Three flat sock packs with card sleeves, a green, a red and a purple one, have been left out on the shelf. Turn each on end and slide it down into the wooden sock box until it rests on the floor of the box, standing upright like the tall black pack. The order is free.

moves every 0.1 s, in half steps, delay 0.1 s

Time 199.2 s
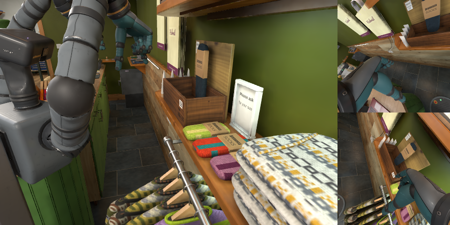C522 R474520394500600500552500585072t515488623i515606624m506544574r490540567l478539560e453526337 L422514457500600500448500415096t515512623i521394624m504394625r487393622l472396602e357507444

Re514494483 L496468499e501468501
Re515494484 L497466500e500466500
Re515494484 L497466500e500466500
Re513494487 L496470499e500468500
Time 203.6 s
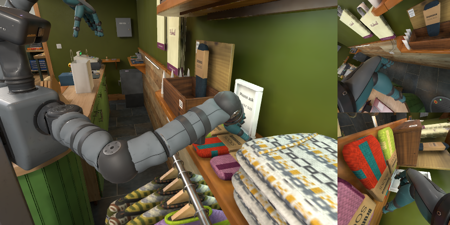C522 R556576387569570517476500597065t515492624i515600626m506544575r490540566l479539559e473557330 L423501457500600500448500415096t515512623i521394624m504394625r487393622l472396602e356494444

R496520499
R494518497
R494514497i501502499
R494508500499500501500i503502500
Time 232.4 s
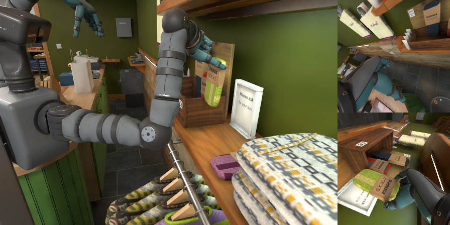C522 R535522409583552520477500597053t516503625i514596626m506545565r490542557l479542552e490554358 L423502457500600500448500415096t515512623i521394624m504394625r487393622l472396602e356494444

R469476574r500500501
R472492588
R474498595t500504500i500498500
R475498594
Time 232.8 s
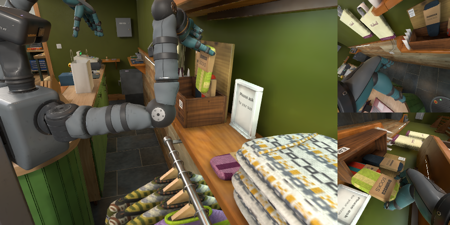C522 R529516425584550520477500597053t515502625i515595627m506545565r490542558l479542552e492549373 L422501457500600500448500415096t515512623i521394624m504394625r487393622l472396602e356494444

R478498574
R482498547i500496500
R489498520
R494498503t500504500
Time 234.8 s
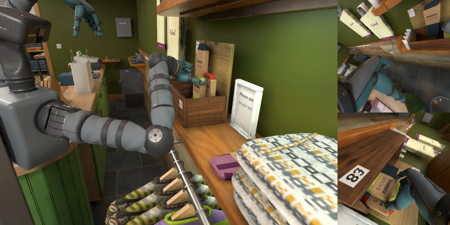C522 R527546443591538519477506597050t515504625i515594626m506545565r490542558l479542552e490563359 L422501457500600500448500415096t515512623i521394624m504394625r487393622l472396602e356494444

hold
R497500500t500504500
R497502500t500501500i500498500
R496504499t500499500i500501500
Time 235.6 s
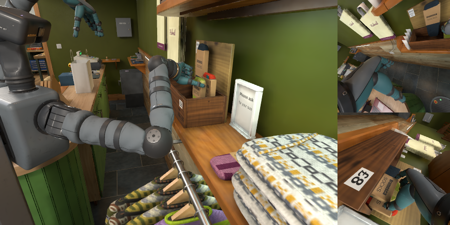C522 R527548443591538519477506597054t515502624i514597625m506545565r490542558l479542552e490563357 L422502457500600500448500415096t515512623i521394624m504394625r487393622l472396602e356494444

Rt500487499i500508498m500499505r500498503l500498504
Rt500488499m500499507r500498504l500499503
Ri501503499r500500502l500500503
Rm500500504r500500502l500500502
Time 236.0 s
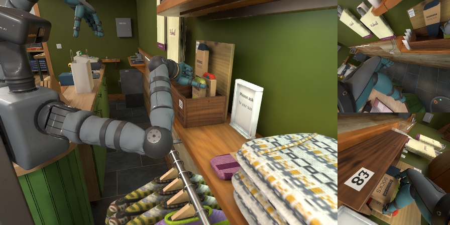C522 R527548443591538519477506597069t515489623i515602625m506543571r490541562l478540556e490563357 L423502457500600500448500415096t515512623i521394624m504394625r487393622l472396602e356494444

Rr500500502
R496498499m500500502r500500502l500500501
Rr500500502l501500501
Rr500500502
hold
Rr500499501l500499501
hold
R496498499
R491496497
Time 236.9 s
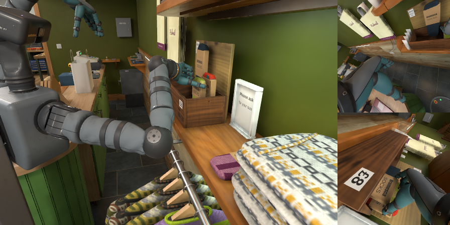C522 R527548443591538519477506597070t515488623i515604624m506543574r490540566l478539559e490563357 L423502457500600500448500415096t515512623i521394624m504394625r487393622l472396602e356494444

R470486493
R448472485
R459472465500500503500
R485480444500500508500
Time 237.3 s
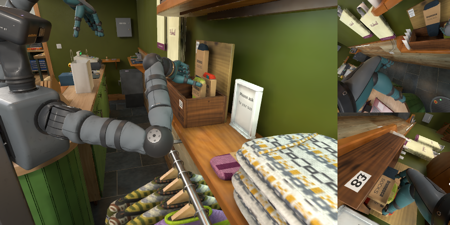C522 R522545441591538519477506597070t515488623i515604624m506543574r490540566l478539559e490563358 L423502457500600500448500415096t515512623i521394624m504394625r487393622l472396602e356494444

R512488428500500511500
R529492416499500513500e434430390
R537492411500500514500e431446413
R540492408504500516500e440472435
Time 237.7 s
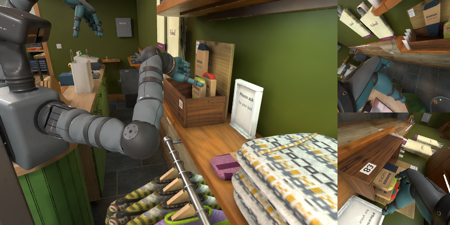C522 R523543426588545519477505597070t515488623i515604624m506543574r490540566l478539559e480551339 L423501457500600500448500415096t515512623i521394624m504394625r487393622l472396602e356494444

R539498409502500516500e454490455
R536506412500500514500
R528524418499500513500
R518544422499502510500
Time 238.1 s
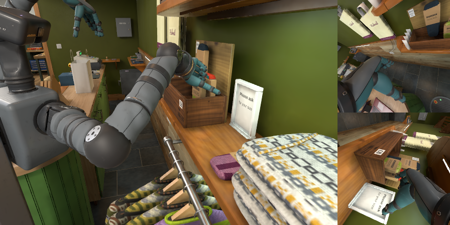C522 R532543406582554520476500597070t515488623i515604624m506543574r490540566l478539559e469547327 L422502457500600500448500415096t515512623i521394624m504394625r487393622l472396602e356494444

R512562428499502507500
R507572433497500506500
R505576435497500506500
R505576435499500507500
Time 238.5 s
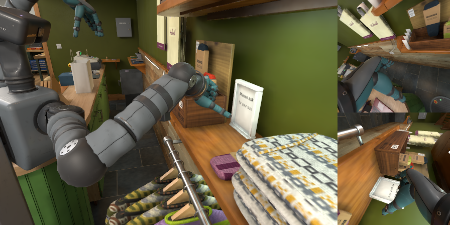C522 R536556390578559519477500597070t515488623i515604624m506543574r490540566l478539559e460551320 L422501457500600500448500415096t515512623i521394624m504394625r487393622l472396602e356494444

R504566445497500506500
R502548458499500504500
R498526476
R497508492499500501500
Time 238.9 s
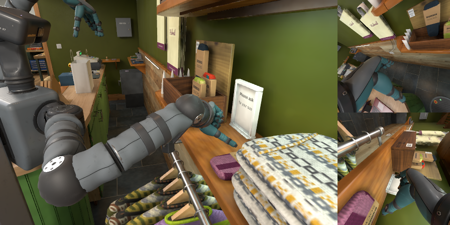C522 R538571378576562519477499597070t515488623i515604624m506543574r490540566l478539559e454557316 L423501457500600500448500415096t515512623i521394624m504394625r487393622l472396602e356494444

hold
hold
hold
hold
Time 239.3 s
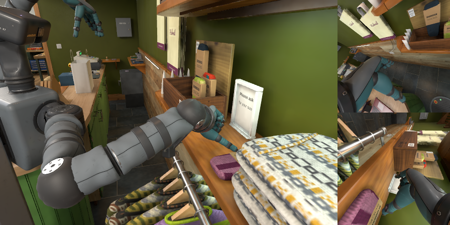C522 R538572377576563518477500597070t515488623i515604624m506543574r490540566l478539559e454557316 L423502457500600500448500415096t515512623i521394624m504394625r487393622l472396602e356494444

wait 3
R496518499
R497534500
R497530506
R493518516
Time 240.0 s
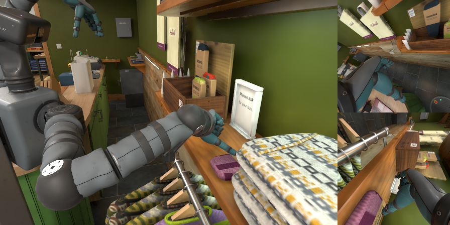C522 R538576377576563518476500597070t515488623i515604624m506543574r490540566l478539559e453558316 L422502457500600500448500415096t515512623i521394624m504394625r487393622l472396602e356494444

R486508537
R482504555
R484500562
R484500562t504501501
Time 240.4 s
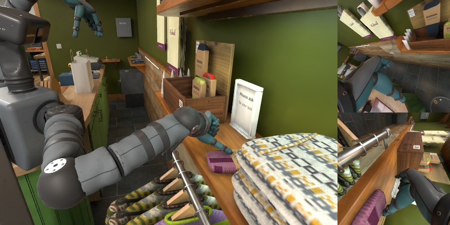C522 R536579384576563518477500597072t513487622i515604624m506543574r490540566l478539559e454557316 L422501457500600500448500415096t515512623i521394624m504394625r487393622l472396602e356494444

R482500561
R482496555t504502501
R488482535
R500468506500500500500t503502501
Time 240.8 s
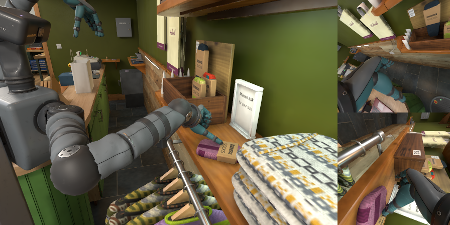C522 R533579398576563518477500597072t514487623i515604624m506543574r490540566l478539559e459553319 L423502457500600500448500415096t515512623i521394624m504394625r487393622l472396602e356494444

R522470469499500504500t501501500
R545478437499500510500t499500500
R556486423499500513500
R553490426499500513500
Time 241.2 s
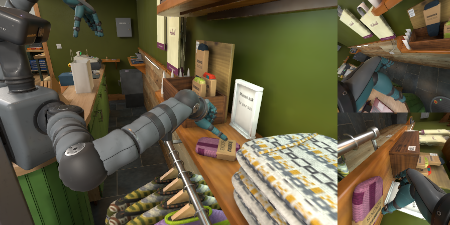C522 R538573392573566517477500597070t517489623i515604624m506543574r490540566l478539559e462553321 L422502457500600500448500415096t515512623i521394624m504394625r487393622l472396602e356494444

R531494454499500507500
hold
hold
R496498499
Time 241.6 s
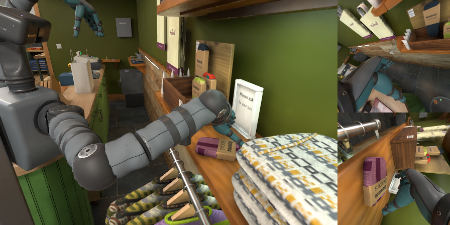C522 R546573382569571517476499597070t516488623i515604624m506543574r490540566l478539559e465554323 L423502457500600500448500415096t515512623i521394624m504394625r487393622l472396602e356494444

R497498497
R497500497500502500500
R497502494500516500500
R497504492499530501500
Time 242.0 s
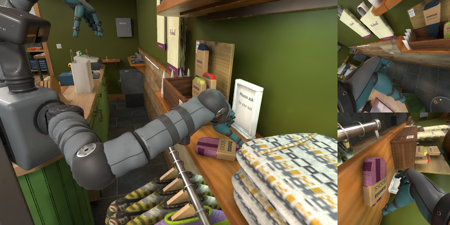C522 R546572382569571516477500597070t516488623i515604624m506543574r490540566l478539559e465554323 L422502457500600500448500415096t515512623i521394624m504394625r487393622l472396602e356494444

R494504492500534500500
R493504490500536500500
R494504489500536500500
R497504489500536497500
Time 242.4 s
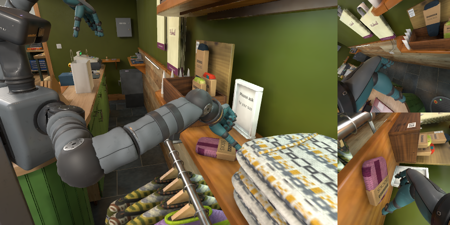C522 R546574380570571498502500600070t516488623i515604624m506543574r490540566l478539559e460550320 L422502457500600500448500415096t515512623i521394624m504394625r487393622l472396602e356494444

R497504489501536499500
R497506492500534500500
R496510496500522500500
R496518499
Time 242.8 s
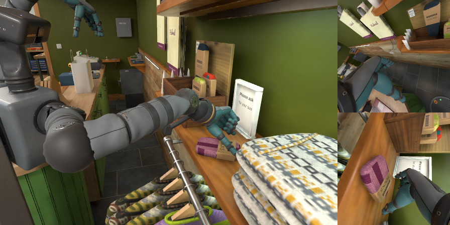C522 R546575377568571479529501596070t516488623i515604624m506543574r490540566l478539559e458542320 L423502457500600500448500415096t515512623i521394624m504394625r487393622l472396602e356494444

R496522499501502499500
R496522499
R496512499
R496502499
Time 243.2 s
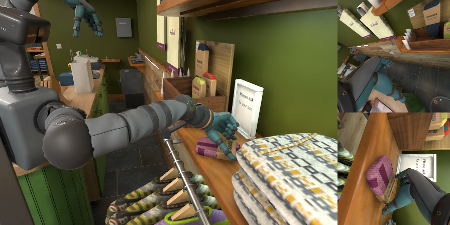C522 R546580376567570477532500595070t516488623i515604624m506543574r490540566l478539559e457541320 L423502457500600500448500415096t515512623i521394624m504394625r487393622l472396602e356494444

hold
Ri500502499
Ri500503499
hold
R497500500t499499500
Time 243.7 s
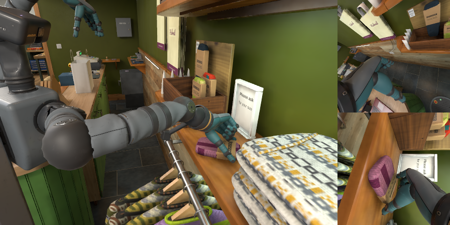C522 R546580376567570477532500595070t516488623i515604624m506543574r490540566l478539559e457542320 L422502457500600500448500415096t515512623i521394624m504394625r487393622l472396602e356494444

R499500499i500501500
Ri500499500
hold
hold
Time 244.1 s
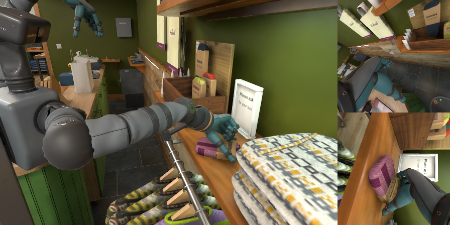C522 R546581376567570477532500595072t515487623i515606623m506543574r490540566l478539559e457542320 L423502457500600500448500415096t515512623i521394624m504394625r487393622l472396602e356494444

hold
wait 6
Rt500506502i500489502
Rt500507502i500488502
Rt500506501
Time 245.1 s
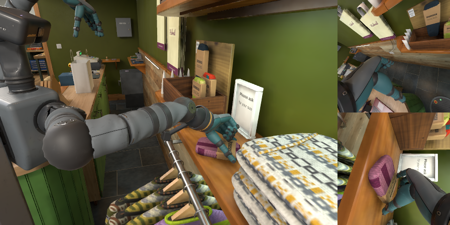C522 R546581376567570477532500595066t515490624i515599625m506543574r490540566l478539559e457542320 L423502457500600500448500415096t515512623i521394624m504394625r487393622l472396602e356494444

Ri500498500
Rt500504501i500495501m500500499
Rt500508502i500490501m500500497r500501498l501500498
Rt500511503i501487502r500500497
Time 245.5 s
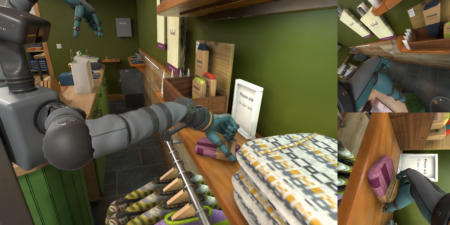C522 R546581376567570477532500595060t515494625i515595625m506544574r490540566l478539559e457542320 L423502457500600500448500415096t515512623i521394624m504394625r487393622l472396602e356494444

Rm500500497r500500497l501501497
Rt500512502i501488501m500500497r500500497
R497500500m500500497r500500497l501500498
Ri500488500m500500497r500500497l500500498
hold
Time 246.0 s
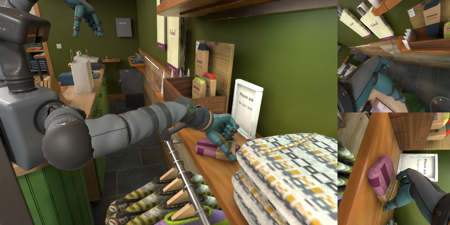C522 R546581376567570477532500595056t515497625i516591626m506544569r490540561l479540555e457542320 L423502457500600500448500415096t515512623i521394624m504394625r487393622l472396602e356494444

Rt500508501i500491500m500500497r500501497l500500498
R493480499t500505501i500493501m500500497l500501498
R490454499t499504501i500495501m500500497r500501498l500501498
R489440497t499503500i500496500m500501498r500501499
R491440497500496500500t499503500i500497500r499502499
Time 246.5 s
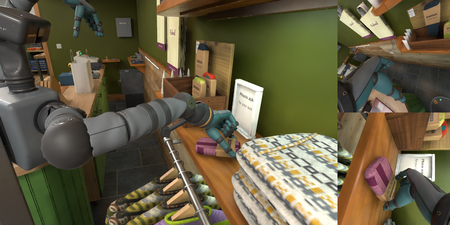C522 R545576376567570477532500595055t515497626i515590626m506544564r490541558l479541552e457541320 L423502457500600500448500415096t515512623i521394624m504394625r487393622l472396602e356494444

R496448496499486496500t500503500m500501501r499501500
R499460496500474492500m500500502r500500501l500500501
R501466496500466489500i500496500
R503468494500464489500m500499502r500500501
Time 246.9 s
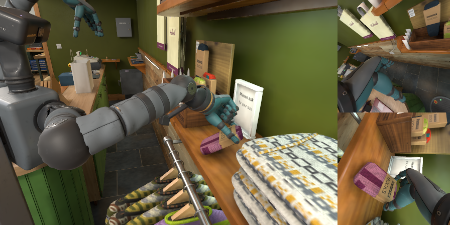C522 R545565376571568484522499598055t515498625i515590626m506545565r490542557l478541552e456542320 L422502457500600500448500415096t515512623i521394624m504394625r487393622l472396602e356494444

R501468496500464489500r500500501l501500501
R500468497500466489500t500504500r500500501
R499468499498466487500
R496466499498466487500i500497500r500500501l500500501
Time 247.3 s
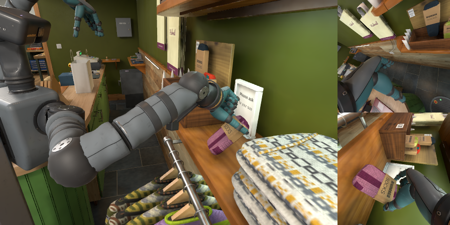C522 R546558376578562505495498600055t515497625i515590626m506544566r490542559l479541553e459550319 L423502457500600500448500415096t515512623i521394624m504394625r487393622l472396602e356494444

R486450503500476492500m500500501
R473428510499490496500
R461414517499498496500t500505501i500495501
R452410523
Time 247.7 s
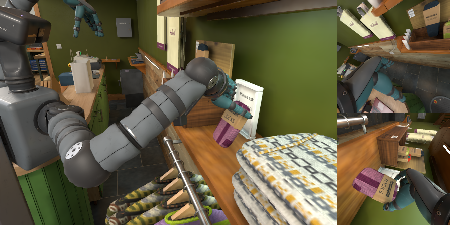C522 R544546377580557519477500597055t515497625i515590625m506544567r490542560l478541554e463551322 L423502457500600500448500415096t515512623i521394624m504394625r487393622l472396602e356494444

R452414526e507466513
R455422531503500497500e504462513
R458442548
R465466570
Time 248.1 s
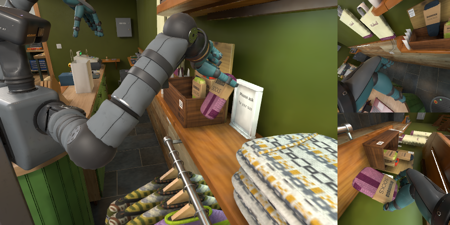C522 R534528383581555519477500597054t515498625i515590626m506544567r490542560l478541554e465543325 L422502457500600500448500415096t515512623i521394624m504394625r487393622l472396602e356494444

R471484587
R470494596
R471496598
R472496596e505448532
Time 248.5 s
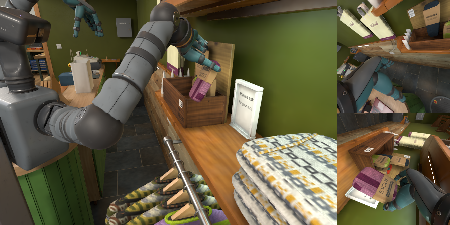C522 R528524402581555519477500597054t515498625i515590626m506544567r490542560l478541554e467536329 L423502457500600500448500415096t515512623i521394624m504394625r487393622l472396602e356494444

R472496596
R471498598
R473498599501500499500
R473498599
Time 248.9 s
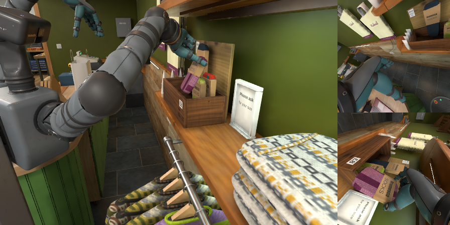C522 R522523424581555519477500597054t515498625i515590626m506544567r490542560l478541554e468524338 L422502457500600500448500415096t515512623i521394624m504394625r487393622l472396602e356494444

R477498581
R482496555501498499500
R490494527
R494496506
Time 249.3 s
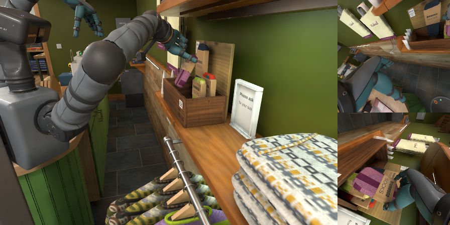C522 R518524442581555519477501597054t515498625i515590626m506544567r490542560l478541554e466513350 L422502458500600500448500415096t515512623i521394624m504394625r487393622l472396602e356494444

hold
hold
hold
hold
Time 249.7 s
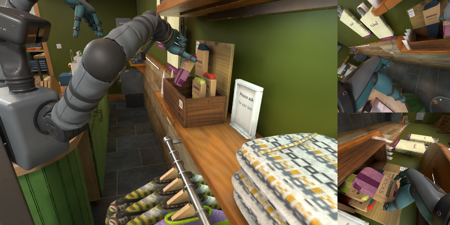C522 R518523443581555519477500597054t515498625i515590626m506544567r490542560l478541554e466512350 L423501457500600500448500415096t515512623i521394624m504394625r487393622l472396602e356494444

hold
R496496499
R496496499
hold
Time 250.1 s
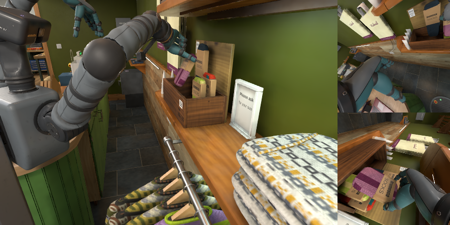C522 R518523443581555519477500597054t515498625i515590626m506544567r490542560l478541554e466512350 L422502457500600500448500415096t515512623i521394624m504394625r487393622l472396602e356494444

hold
hold
Rt499504500
Ri501496500
Rt499503500m500500501r500499501l501499501
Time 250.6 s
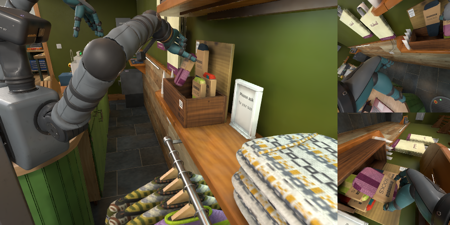C522 R518523443582555519477500597054t515498625i515590626m506544567r490542560l478541554e466512350 L423502457500600500448500415096t515512623i521394624m504394625r487393622l472396602e356494444

hold
Ri500497500
Rm500500501
hold
